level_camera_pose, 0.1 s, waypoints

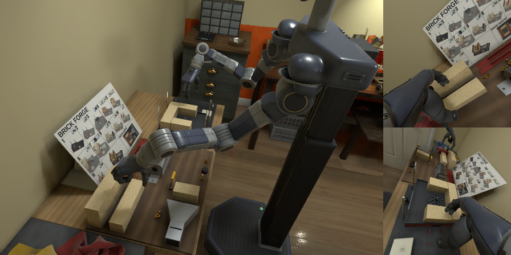R 54 663 1203, 10 99 -4, -62 3 -79, 64, tips 15 7 124, 23 86 126, 6 86 126, -10 40 66, -21 39 60. L -149 672 584, 1 100 0, 98 -1 -21, 70, tips 15 -4 124, 23 -89 125, 7 -89 125, -10 -40 66, -21 -39 60. Base. Camera 832, 5 59 80, 100 -8 0
R513666551510599496438503421064t500500500i500500500m500500500r500500500l500500500 L463668396501600500598499479070t500500500i500500500m500500500r500500500l500500500 B500500500

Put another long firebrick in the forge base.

R515664554508600497432503427064t500499500i500501500 L455669398499600500598501478070t500501500 B500499500
